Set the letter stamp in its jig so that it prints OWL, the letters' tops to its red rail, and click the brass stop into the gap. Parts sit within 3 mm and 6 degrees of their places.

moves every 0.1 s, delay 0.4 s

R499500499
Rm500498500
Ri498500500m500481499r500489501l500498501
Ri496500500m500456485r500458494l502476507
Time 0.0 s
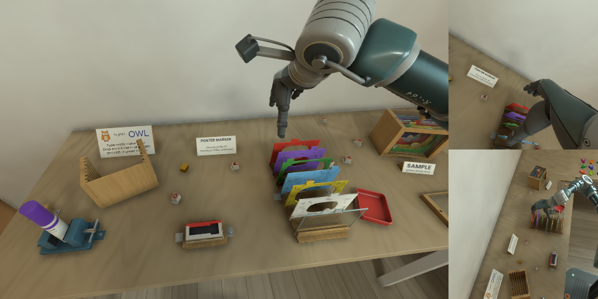C544 R532563343500600500507500600096t515488623i521606624m504606625r487607622l472604602e602544288

Ri495500500m502445462r502437467l506446496
Rm502459456r503449447l507439468
Ri498500500m502482469r502476457l505461455
Rl501489465
Rm500499494l500501484
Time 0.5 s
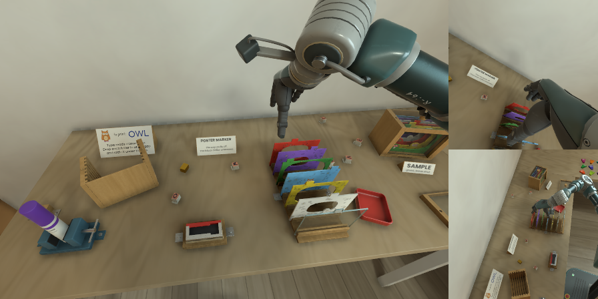C544 R532563343499600500507500600086t515488623i518605624m504572617r487577620l473589608e602544288

Rm500500495r500500498l500501494
Rr500501496l501500497 B500498504
Rr500501496 B499491514
R499499499r500500498 B498482528
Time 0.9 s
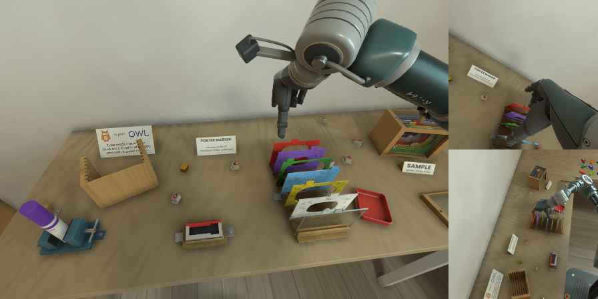C544 R532563343499600500507500600072t515488623i516605624m506544579r490539571l478538564e602544288

Rr500501499 B498473542
B498466554
B497460563
Rr500500499 B497457569
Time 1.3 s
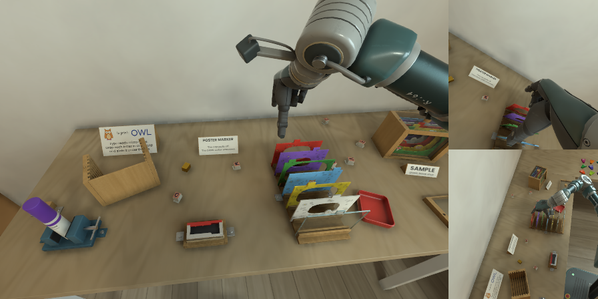C544 R532563343500600500507500600072t515488623i516605624m506544574r490540567l479539560e602544287

B498455572
B498454572
B498455570
B498459566
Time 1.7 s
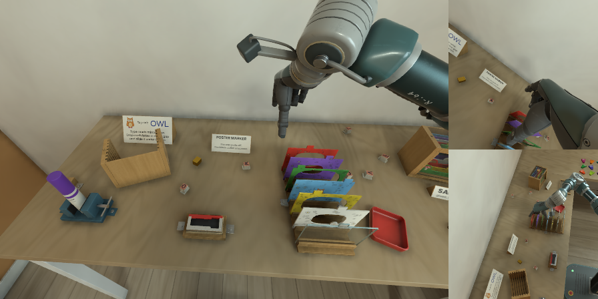C544 R532563343499600500507500600072t515488623i516605624m506544574r490540567l479539560e602544288

B498464558
B498471548
B498478536
B498486522
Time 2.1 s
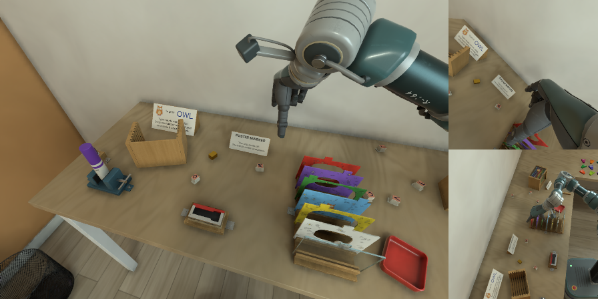C544 R532563343499600500507500600072t515488623i516605624m506544574r490540566l479539560e601544286

B499495509
hold
hold
hold
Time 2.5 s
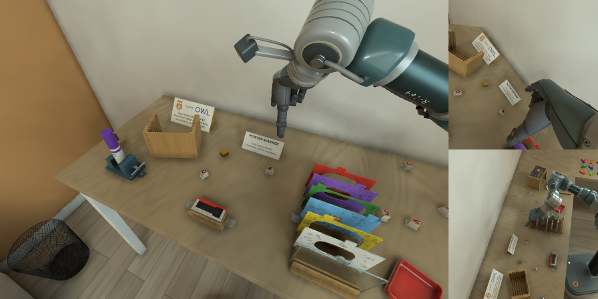C544 R531563343499600500507500600072t515488623i516605624m506544574r490540566l479539560e601544287

hold
hold
hold
hold
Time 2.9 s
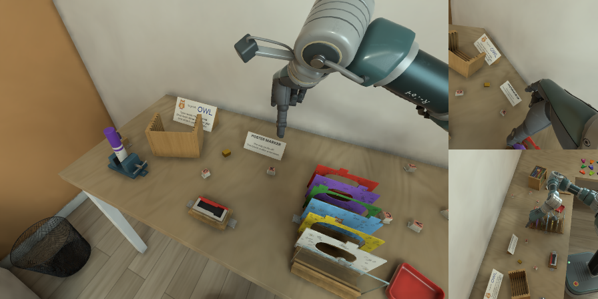C544 R532563343500600500507500600072t515488623i516605624m506544574r490540566l479539560e602544288

R511504500500504500500t500503501i500498501
R526510502500509501500t500508501i500492501
R540517503500514502500t500511501i500488501
R548521504501518502500t500512500i500489500
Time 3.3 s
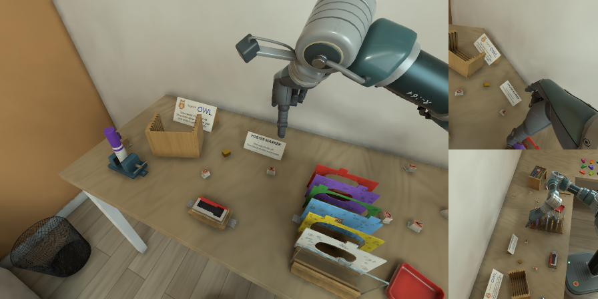C544 R532563343499600500507500600072t515488623i516605624m506544574r490540566l479539560e602544288

R553524505501520501500t500512500i500493499
R554525505501520501500t500512500i500492499
R555527505501520501500t500514500i500488500
R555528505501520501500t500513500i500488500
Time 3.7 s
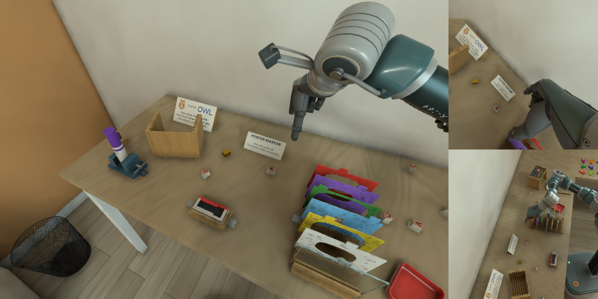C544 R545569345497600500523501597057t515497624i515594627m506544574r490540566l479539560e607547282

R554528505501521502500t500505500i500495500l500500499
R553529504502521501500t501522496i501478496m500500498r500500498l500500498
R553530504502520501500t500501500i500496500m501500500r501500500l500501500
R553530505502520501500t500503500i500495500m500500501r500500501
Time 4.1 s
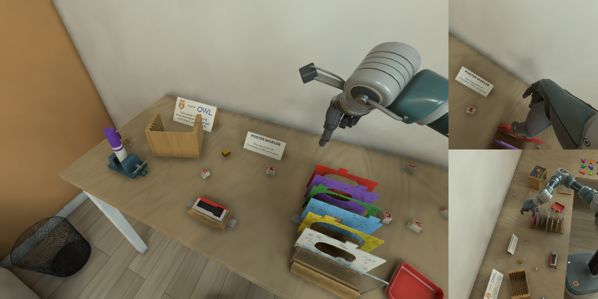C544 R569581347495600503551500586035t515513624i516582625m506544574r490540566l479539560e616553270

R553530505502521501500t499492502i499507502r500500501l500500501
R553530504502521500500
R553528504502520500500t500497500
R554526505502520500500e500502500
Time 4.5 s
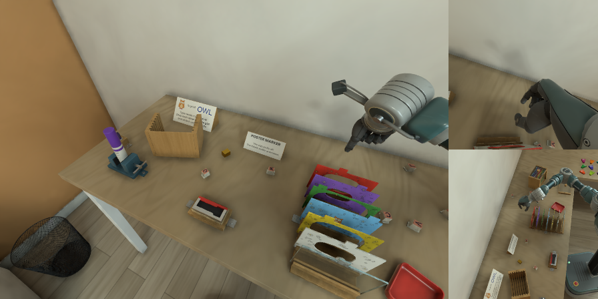C544 R593594350494600506575501566016t516525623i516569624m506544573r490540565l479539559e620557260

R556523505502521500500e498502505
R557519506503521500500
R557514506502520500500
R557508506502519499500
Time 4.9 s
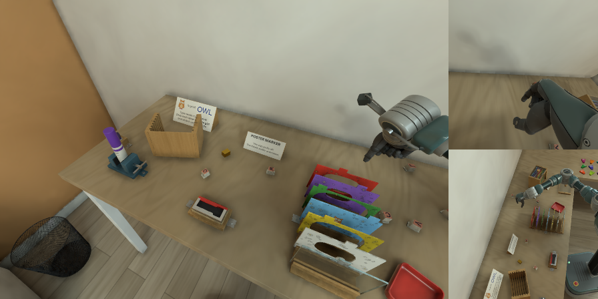C544 R620608353495599511593501536024t515519624i515574626m506544575r490540566l478539560e621560257

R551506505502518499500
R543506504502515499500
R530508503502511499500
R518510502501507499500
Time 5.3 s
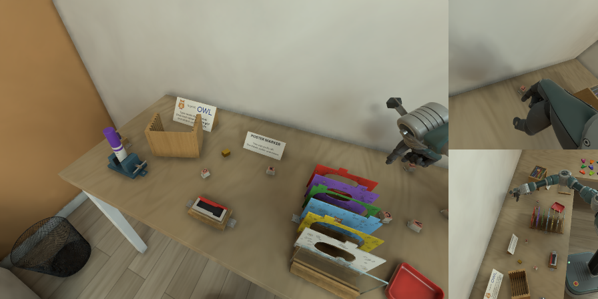C544 R643615355498599514600501510024t515519624i515574626m506544575r490540566l478539560e619562261

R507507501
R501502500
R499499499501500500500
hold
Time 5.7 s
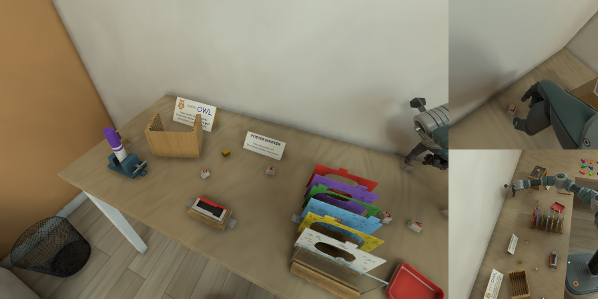C544 R661620357502599516599500488024t515519624i515574626m506544575r490540566l478539560e614565270

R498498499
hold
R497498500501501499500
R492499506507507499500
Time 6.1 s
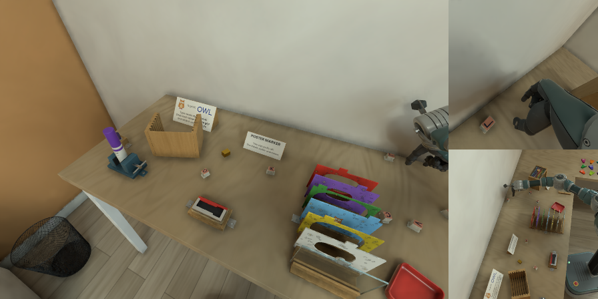C544 R662621357502599517599500488024t515519624i515574626m506544575r490540566l478539560e614565270

R486499512513514498500
R480498517518519495500
R477497520519521493500
R478497519516518494500
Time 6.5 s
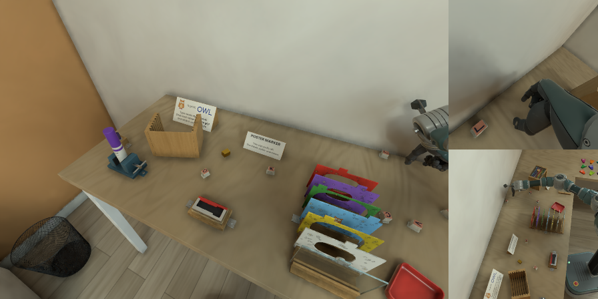C544 R661620357503598519599500486024t515519624i515574626m506544575r490540566l478539560e614565270

R480498518512513495500
R484501516506507497500
R487503513502503499500
R492502507
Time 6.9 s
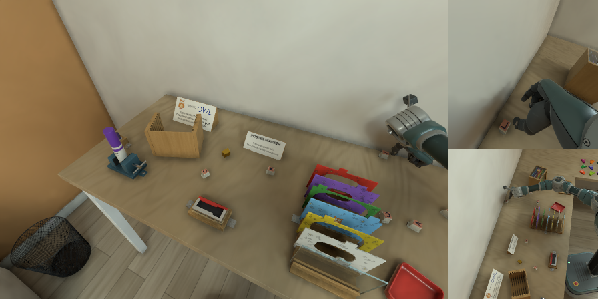C544 R654619366518590540591500459024t515519624i515574626m506544575r490540566l478539560e612567274

hold
R499499499
hold
Rt500503500i500496499
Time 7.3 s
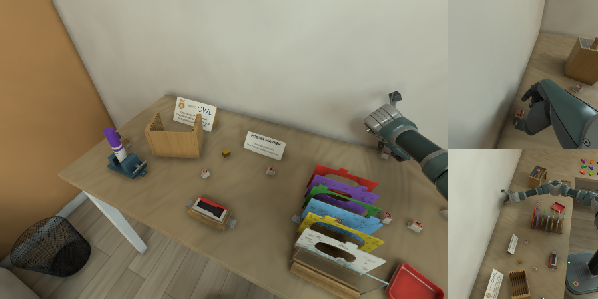C544 R648620373526585545587500450024t515519624i515574626m506544575r490540566l478539560e606570281

R499504499t500505500i500494499
R499510498500499500500t500505500
R499512498t500504500i500496500
R499510498t500504500i500497500
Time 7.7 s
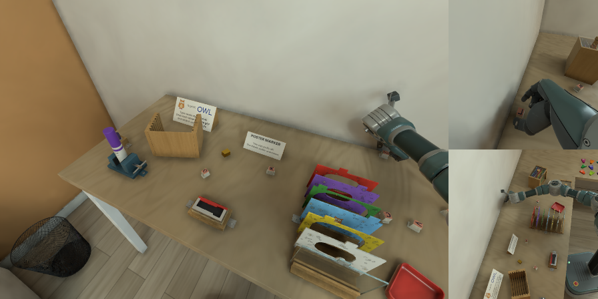C544 R648620374526585545587500450024t515519624i515574626m506544575r490540566l478539560e605570282

R499505499t500504500i500497500
Rt500504500i500497500
Rt500504500i500497500
Rt500504500i500497500
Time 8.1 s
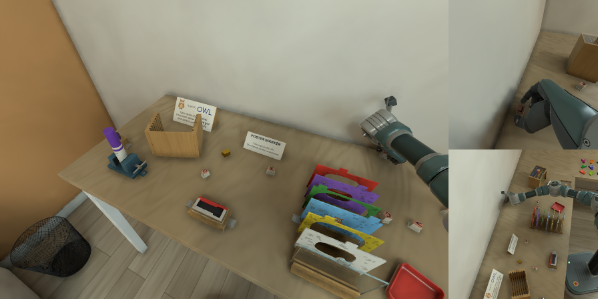C544 R648625373525586545587500451016t515525624i515568625m506544575r490540566l478539560e605571282

Rt500504500i500496500
R498497498t500504500
R492488497500499500500t500501500i500499500
R484480495500497500500t500505498i500495498m500500498r500500499l501500499
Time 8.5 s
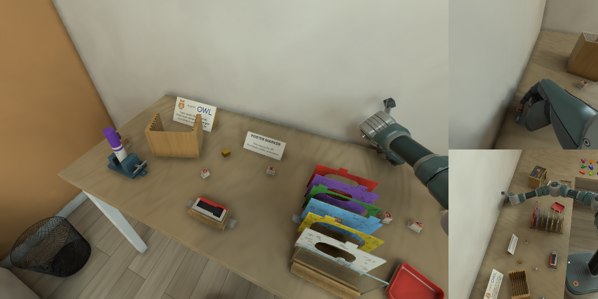C544 R648626373525586545587500451010t515529624i516565625m506544575r490540566l478539560e605572282

R468480489500492500500t500510497i501491497m500500497r500500497l501500497
R453486484500486500500t501511497i502490497m500500497
R445489481500483500500t501511497i502490497m500500497r500500497l501500497
R442489481500483500500m500500497r500500497l501500497
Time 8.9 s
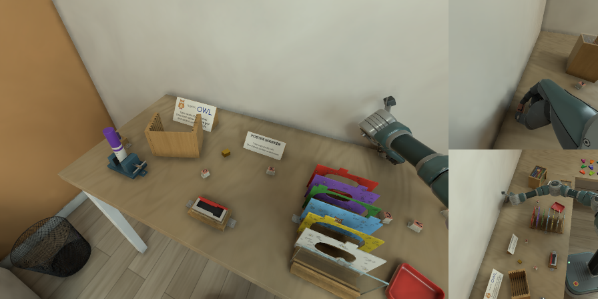C544 R646623373525586545588500452008t515531625i516564626m506544575r490540566l478539560e606571281

R441485482499482501500m500500497r500500497
R442481483499482501500m500500497r500500497l500500498
R444477483500482500500m500500497r500500497l500500498
R445475483500482500500
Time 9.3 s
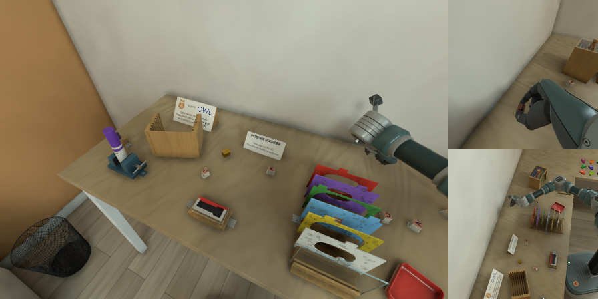C544 R626616367515585550596500471006t515532624i516563625m506544571r490540563l479539556e613568271

R445474483500482501500m500500497r500501498l500501498
R445473484499482501500
R445473484499482500500i501490497m500500497
R444474484500482500500m500501498r499501499l500501499
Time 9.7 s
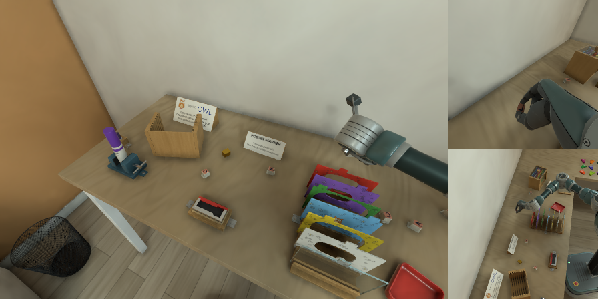C544 R601608360502585552600499497006t515532624i516563625m506544567r491539559l479539553e617566265

R444477483500482501500e495493510
R443480483500482501500e494493513
R442484483500482500500r500502499l500501499e492494517
R443489483500483500500
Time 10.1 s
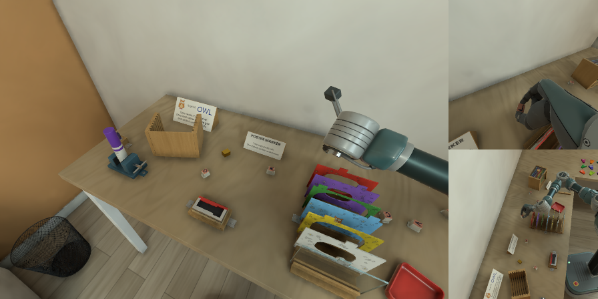C544 R577597353488586550597500524006t515532624i516563625m506544564r491540558l479540552e617563266

R449494485500485500500
R456497487500487500500
R465499490500490501500
R474500492500492501500
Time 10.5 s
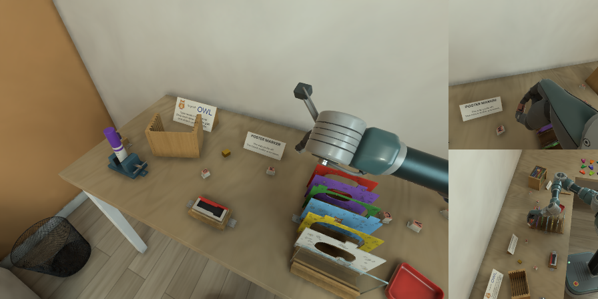C544 R552589345475586545587500549006t515532624i516563625m506545563r490542556l478542551e614561272

R486500495
hold
hold
hold
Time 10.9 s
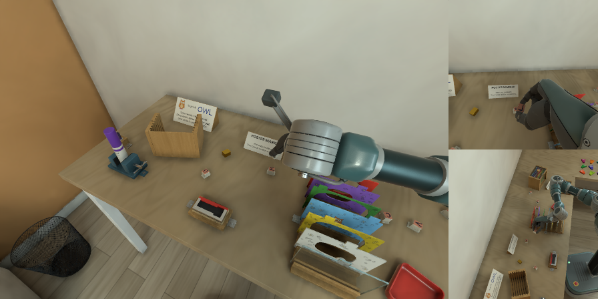C544 R534588340467586540578500563006t515532624i516563625m506545563r490543556l478542551e608561281

hold
hold
R498499499
hold
R498499499
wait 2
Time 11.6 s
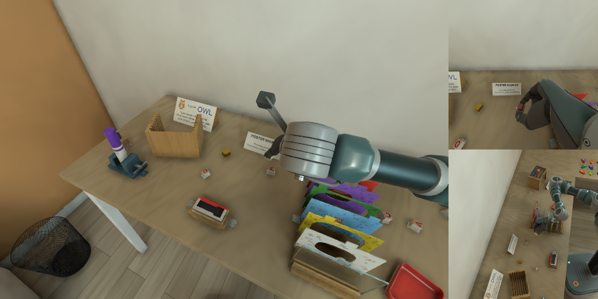C544 R532588340466585539576500565006t515532624i516563625m506545563r490543556l478542551e607561283

B496499500
B485494500
B472489500
B466486500
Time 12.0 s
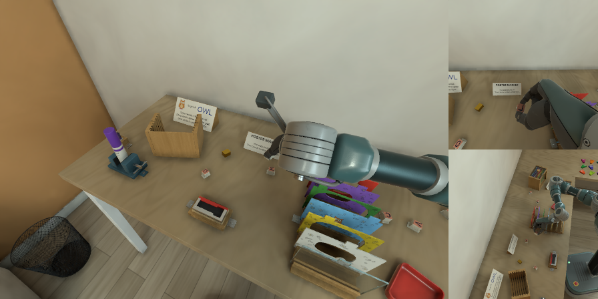C544 R532588340466585539576500565006t515532624i516563625m506545563r490543556l478542551e607561283

B472488499
B487494499
hold
hold
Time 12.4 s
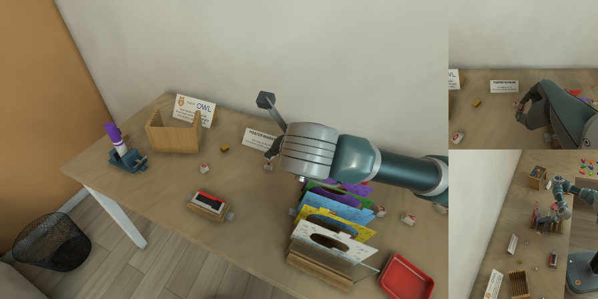C544 R532588339466586539576500565006t515532624i516563625m506545563r490543556l478542551e607561284

hold
hold
hold
hold
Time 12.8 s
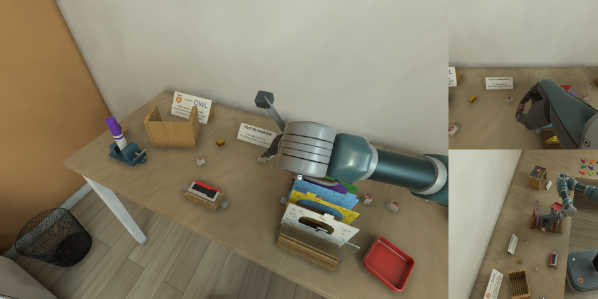C544 R531588340466585539576500565006t515532624i516563625m506545563r490543556l478542551e606561283

hold
hold
R490504496501498499500
R481510493501495499500t502510497
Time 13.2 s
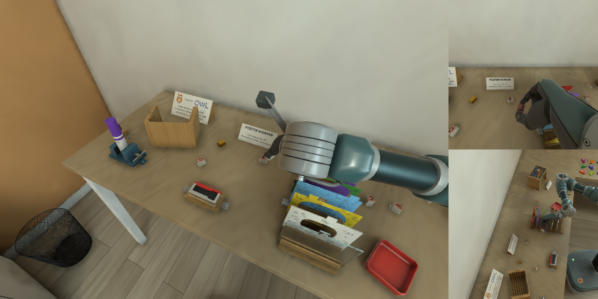C544 R532588340466585539576500565006t515532624i516563625m506545563r490543556l478542551e607561283

R471517491501492499500
R464523489502489498500
R460528488503487498500
R458530487503487498500
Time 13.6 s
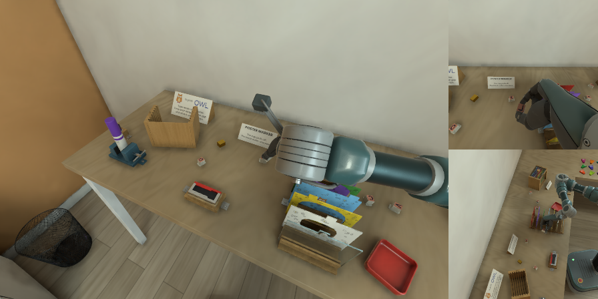C544 R529590339466585539574499567006t515532624i516563625m506545563r490543556l478542551e606562284

R457528486502487498500
R458524487502488498500
R463519488503489498500
R469515490502491499500
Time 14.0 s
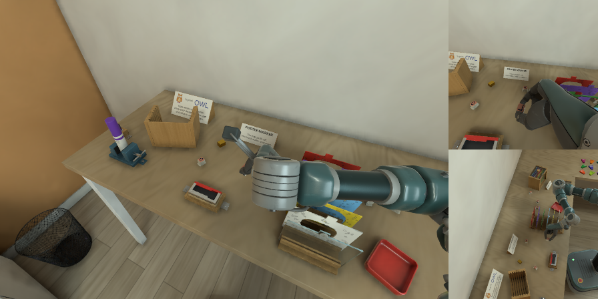C544 R514600334462585536562495578006t516532624i516563625m506545563r490543556l478542551e599568290

R481515494501494500500
R492515497501497500500
R497509498
hold
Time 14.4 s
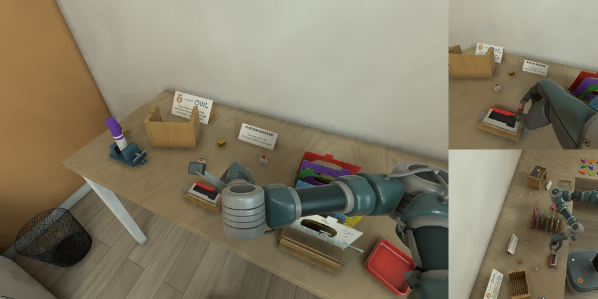C544 R495611329458585531546490588006t516532624i516563625m506545563r490543556l478542551e585576299

hold
hold
hold
hold
